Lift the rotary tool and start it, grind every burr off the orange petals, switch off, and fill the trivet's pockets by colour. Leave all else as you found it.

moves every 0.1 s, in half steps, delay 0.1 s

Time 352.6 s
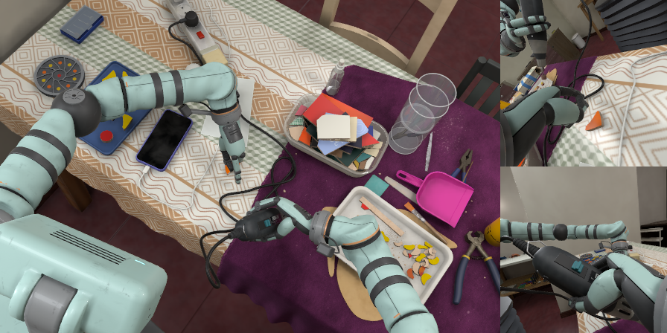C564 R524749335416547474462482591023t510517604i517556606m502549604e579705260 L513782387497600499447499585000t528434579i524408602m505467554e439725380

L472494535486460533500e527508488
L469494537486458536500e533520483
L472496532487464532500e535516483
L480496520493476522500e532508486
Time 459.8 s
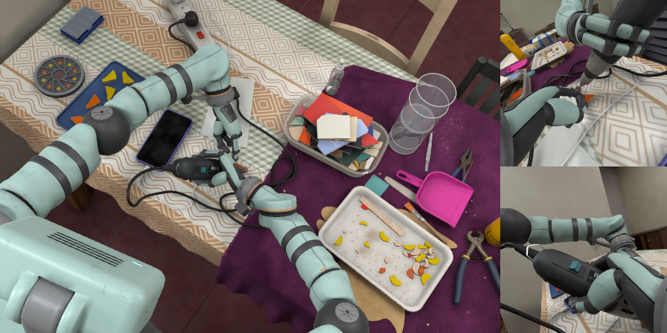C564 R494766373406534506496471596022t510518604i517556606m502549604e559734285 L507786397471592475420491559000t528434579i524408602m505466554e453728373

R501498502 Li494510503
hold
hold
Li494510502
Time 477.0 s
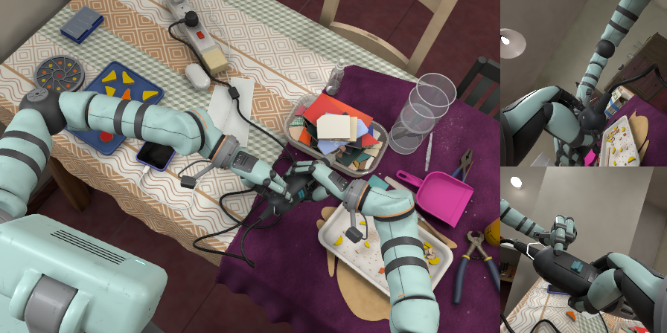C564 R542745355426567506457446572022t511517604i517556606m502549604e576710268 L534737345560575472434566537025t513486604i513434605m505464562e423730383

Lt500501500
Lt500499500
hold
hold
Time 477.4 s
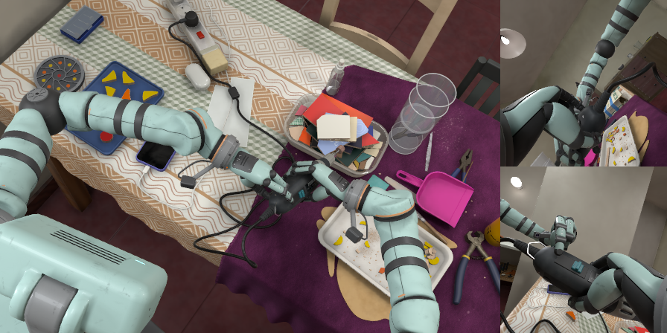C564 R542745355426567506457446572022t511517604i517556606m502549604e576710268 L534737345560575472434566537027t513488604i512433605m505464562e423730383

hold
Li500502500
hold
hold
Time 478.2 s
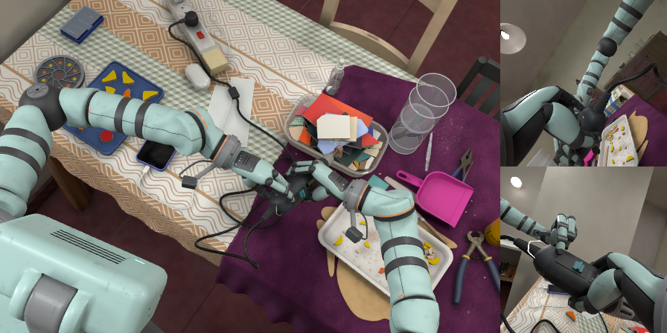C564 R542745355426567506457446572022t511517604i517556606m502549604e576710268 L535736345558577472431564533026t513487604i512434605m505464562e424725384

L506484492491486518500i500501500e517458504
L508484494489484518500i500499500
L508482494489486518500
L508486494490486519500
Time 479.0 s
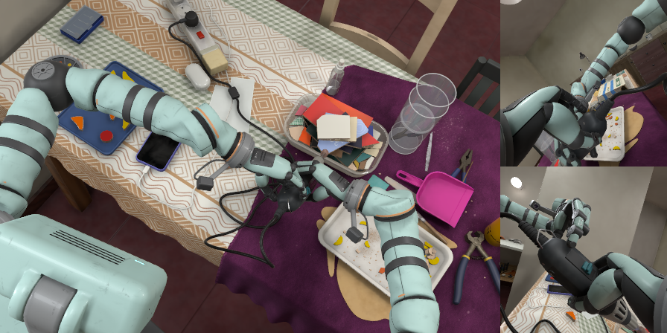C564 R542745355425566506457445572023t512517604i518555606m502549605e576710268 L539731344541586469411545508027t512488604i513434605m505464562e431710384

L509486498492488515500
L506490498492490512500
L502492496t502496500
Rm500498499
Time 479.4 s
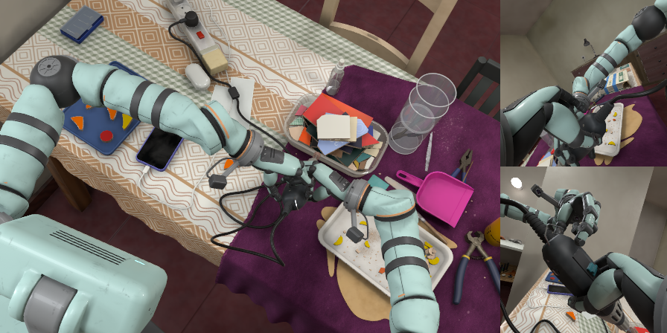C564 R542745355425566506457445572023t511517604i518555606m502550605e576710268 L541729343534588466406535497028t512489605i513434605m505464562e435705383

Rt503511498 Lt502496499
Lt502496499
Lt501500499i499497500
Lt501507500i500491500
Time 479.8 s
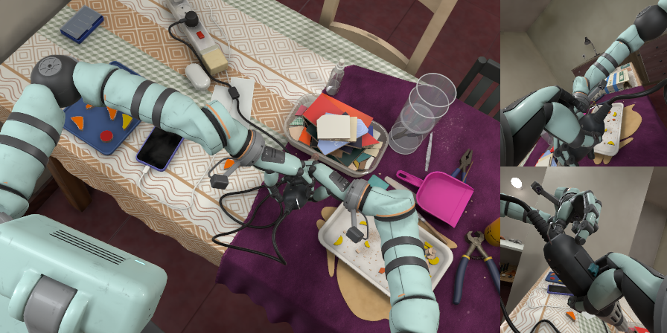C564 R542745355425566506457445572023t512517604i517555606m502550605e576710268 L541729343533588466406534496026t513487605i513434605m505464562e435705383

Lt501514500i500487500
Lt500515500
Rt501511498 Lt499509500
Rt500511498 Lt499502500
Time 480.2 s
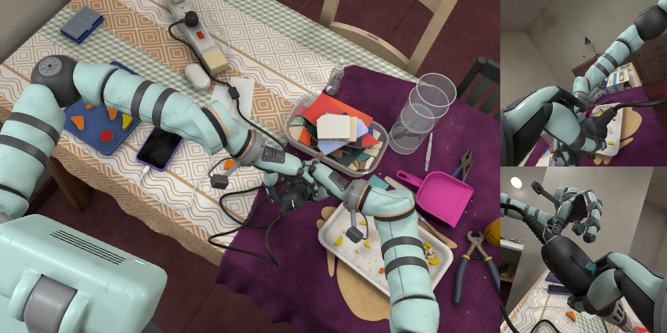C564 R542745355425566506457445572022t513517604i517555606m502550605e576710268 L541729343533588466406534496044t514499605i513422606m505464562e435705383

Li500499500
Rt500511498
hold
hold
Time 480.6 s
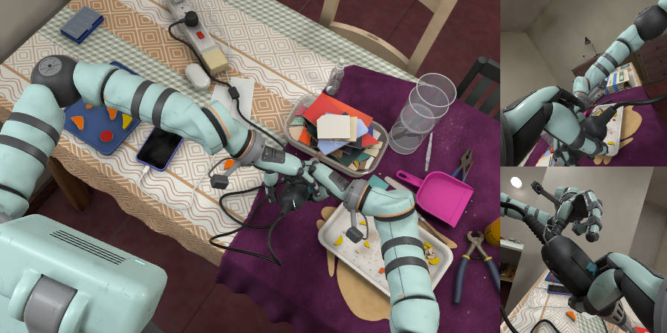C564 R542745355426566506457446572022t511517603i517554606m502550605e576710268 L541729343533588466406534496047t513501605i513420605m505464562e435705383

hold
L496488501
L491478505
L487466509
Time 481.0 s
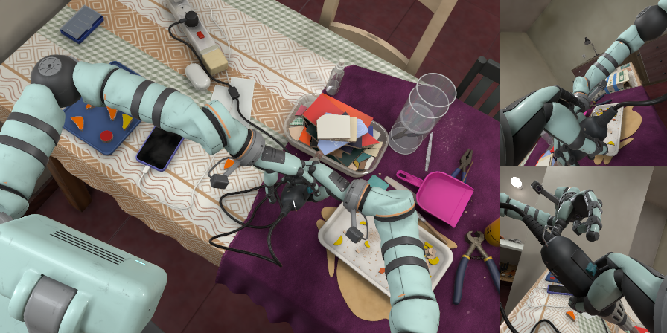C564 R542745355426566506458446572022t511518603i517554606m502550605e576710268 L541728344533588466406534496047t513501605i513420605m505464562e435704383

L482458513
L483462511
L488472505
L493484501
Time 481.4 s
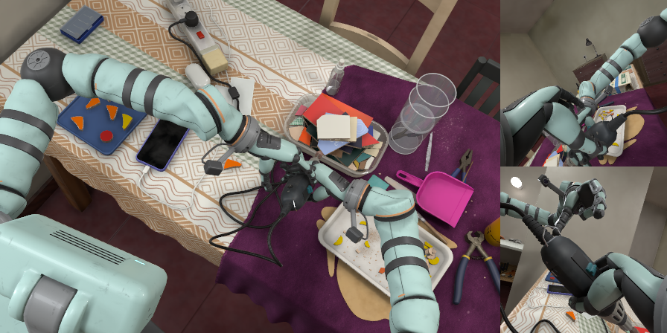C564 R542745355426566506457446572022t511518603i517554606m502550605e576710268 L538721347534588466406534496047t513501605i513420605m505464562e432700384

hold
hold
hold
hold
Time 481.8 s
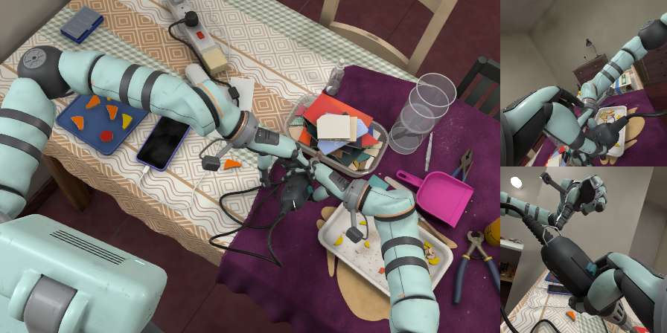C564 R542745355426566506458446572022t511518603i517554606m502550605e576710268 L537720347533588466406534496047t513501605i513420605m505464562e431700384

hold
hold
hold
hold
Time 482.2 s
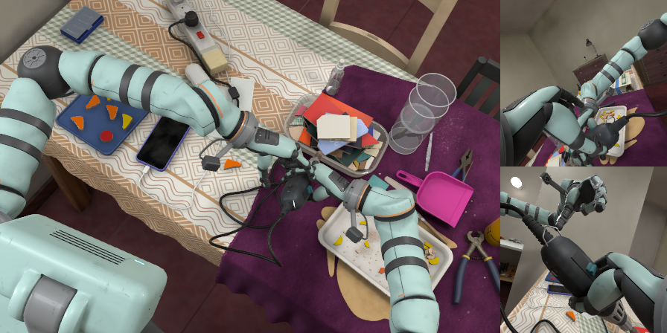C564 R542745355426566506457446572022t511518603i517554606m502550605e576710268 L537720347533588466406534496047t513501605i513420605m505464562e431700384

hold
hold
hold
hold
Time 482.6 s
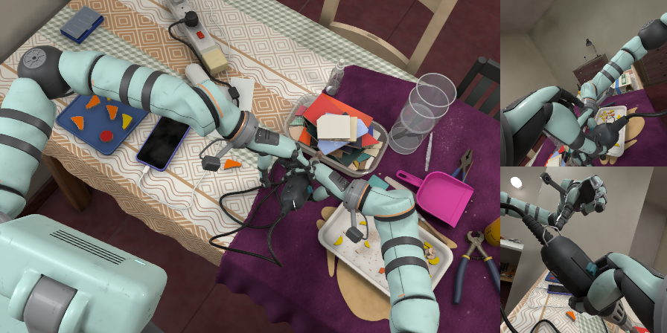C564 R542745355426566506457446572022t511518603i517554606m502550605e576710268 L537720347533588466406534496047t513501605i513420605m505464562e431700384

hold
L484494509t500498500i500502500
L468492522t500493500i500507500
L453490534t500489500i500511500
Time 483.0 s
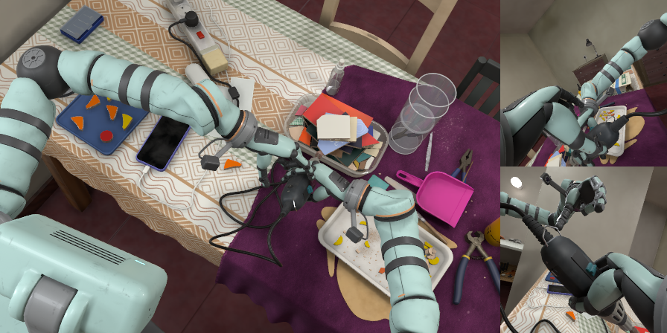C564 R542745355426566506458445572022t511518603i517554606m502550605e576710268 L536719348533588466406534496046t513501605i513421605m505464562e430700384

L446486541t500489500i500511500
L449488536t500490500i500511500
L462490527t500491500i500504500
L481494511i500505500
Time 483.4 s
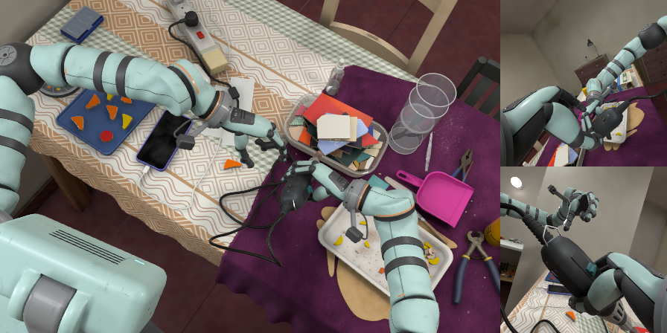C564 R542745355426567506457446572022t511518603i517554606m502550605e576710268 L525718357534588466406535496026t513488605i513435606m505464562e417700385

Lt500499500i500504500
Li500502500
L499496498t500493499i501508499m500500499
Lt500498500i500501500m501500500
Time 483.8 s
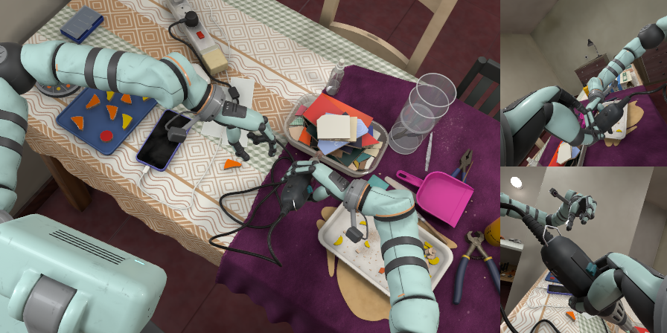C564 R542745355426566506458446572022t511518603i517554606m502550605e576710268 L524717358533588466406534496021t513485605i513438606m505464562e416700385

Lt500495499i500505499
L497498497501500502500t499501500i499498500m500500501
L494512505502496506500
L479542525504488515500t500502500e494528502
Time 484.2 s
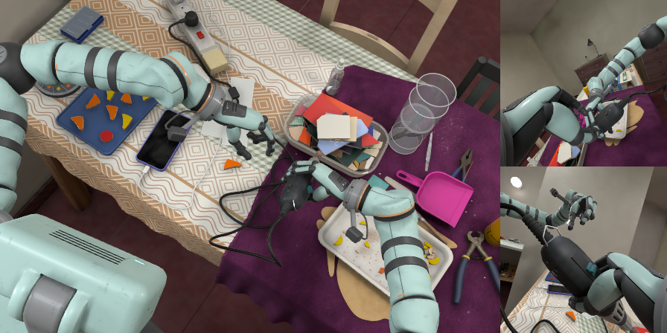C564 R542745355426567506457446572022t511518603i517554606m502550605e576710268 L524717358533588467406534496015t513480604i513442605m506464562e416700385

L460578555508476528500e484560503
L439608586514460538500i500499500e472578501
L420620610519444541500e464584494
L405614620521434540500e458586488
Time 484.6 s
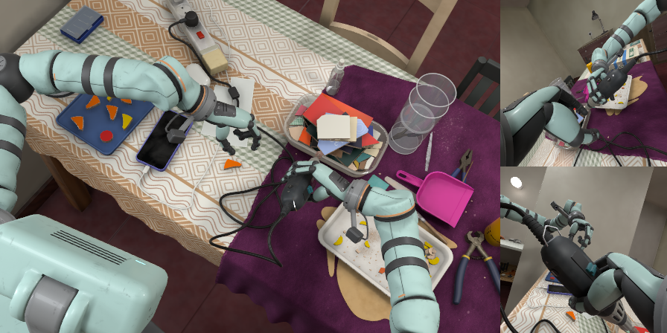C564 R542745355426566506458446572022t511518603i517554606m502550605e576710268 L513737374518596480404513476018t513482604i513440605m505464563e409715385

L400590611523434533500e460574484
L413562587521444524500e469556485
L442534552516464515500e482534489
L474512519e498516494
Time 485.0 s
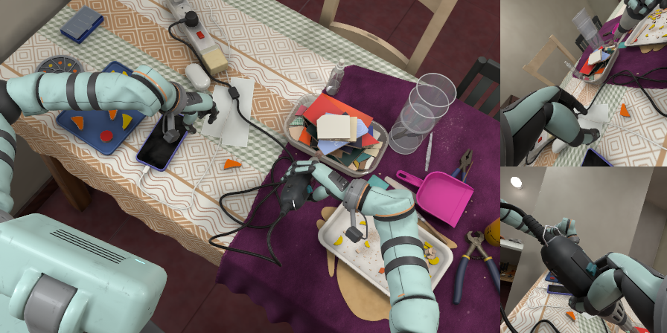C564 R542745355426567506457446572022t511518603i517554606m502550605e576710268 L495755395503600496420500440018t513482604i513439605m505464563e402725383

hold
L500496497501498502500
hold
R499494496
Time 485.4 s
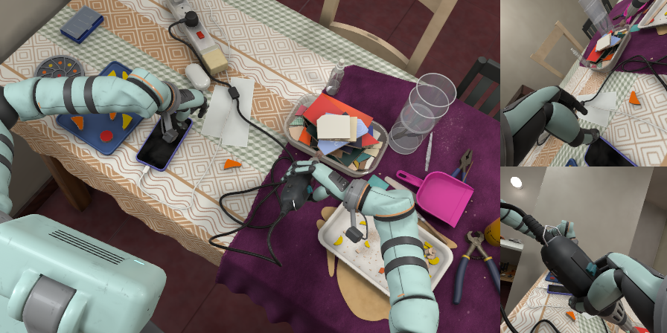C564 R542745355426567506457446572022t511518603i517554606m502550605e576710268 L492757397500600500424500435018t513482604i513439605m505464563e401727382

R492496491496502498500
R484498482492504496500
R474498469485506494500
R462502459481506493500
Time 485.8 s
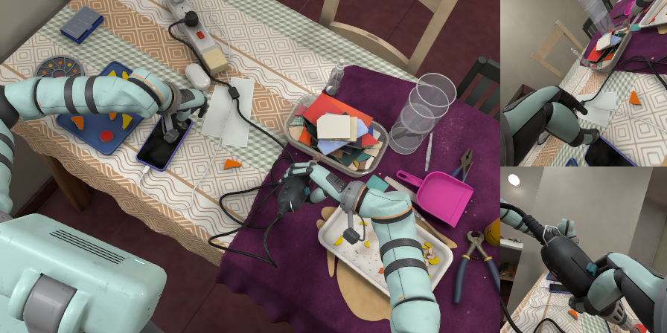C564 R540746354426567505458448575022t511518603i517554606m502550605e577709266 L492757398500600500424500435018t513482604i513439605m505464563e401727382

R456504451477508491500
R453504448473510489500
R456504451474510491500
R460504456475508492500
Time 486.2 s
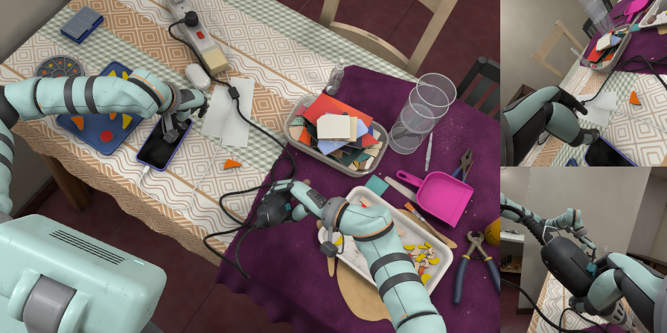C564 R531748344431572498461465585022t510518603i517554606m502550605e579701258 L492756397500600500424500435018t513482604i513439605m505464563e401727382

R470500468482504494500
R482498479489502496500
R492496488
R498494494499500498500
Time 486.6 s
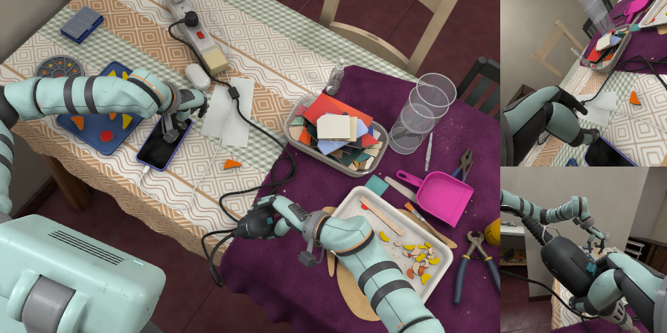C564 R524750337433574491464479591022t510518603i517554606m502550605e579694256 L492757397500600500424500435018t513482604i513439605m505464563e401727382

hold
R499494498
hold
hold
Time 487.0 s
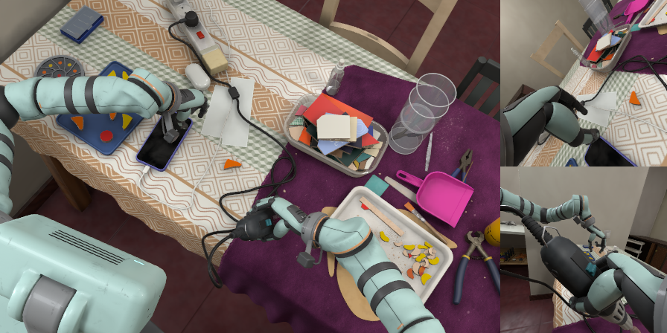C564 R524750336433574490464479591022t510518603i517554606m502550605e579693256 L492757397500600500424500435018t513482604i513439605m505464563e401727382

Lt506497501i500496500m500500502
Lt527484497i500478498m499496518
Lt541467486i502458490m498466541
Lt537453471i506451480m498422529
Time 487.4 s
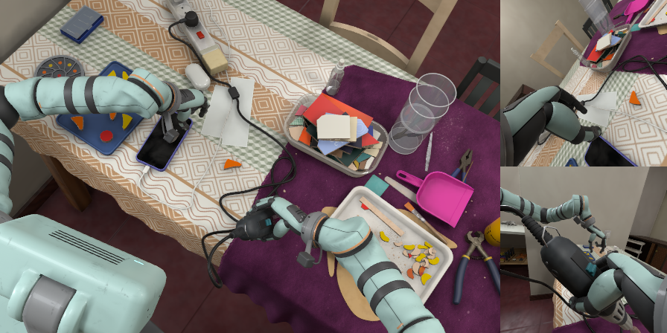C564 R524750336433574490464479591022t510518603i517554606m502550605e579693256 L492757397500600500424500435017t530474604i513426605m505463575e401727382

Lt512448463i508464480m499417505
Lt492459470i507482486
Lt491478483i505493493m501483491
Lt494493495i503499499m501497498
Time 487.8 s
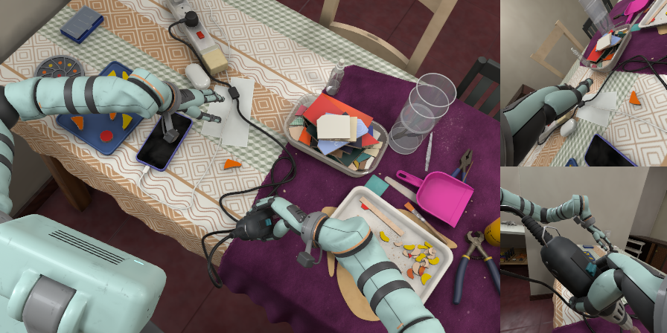C564 R524750336433574490464479591022t510518603i517554606m502550605e579693256 L492757397500600500424500435027t556422569i520383585m503381594e401727382

Lt495502505i502505505m500524512
Lt492510512i502516513m500570505
Lt485515514i502520515m501584471
Lt481515510i501516511m501559450
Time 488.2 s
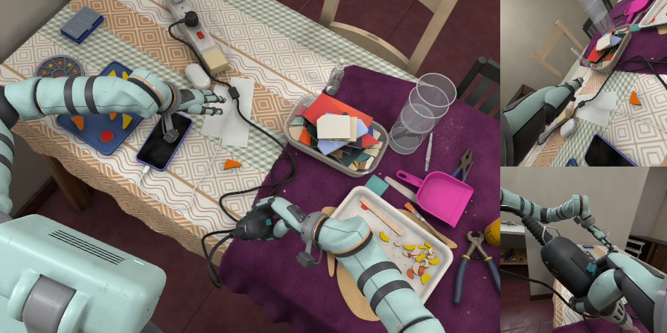C564 R524750336433574490464479591022t510518603i517554606m502550605e579693256 L492757397500600500424500435000t545421572i524392592m503427605e401727382

Lt485508504
Lt493505501i500507503
Lt498502501i500505502m500499494
Lt500503501m500500497
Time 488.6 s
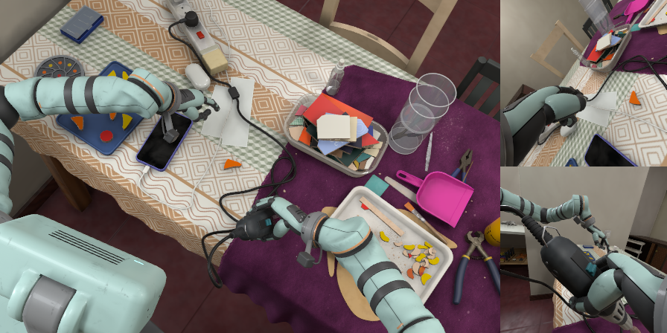C564 R524750336433574490464479591022t510518603i517554606m502550605e579693256 L492757397500600500424500435000t528431578i524404600m504467556e401727382

L502500499500506500500t500503501
L503506500497514500500t499502500
L507514499491524502500
L513522500487536503500
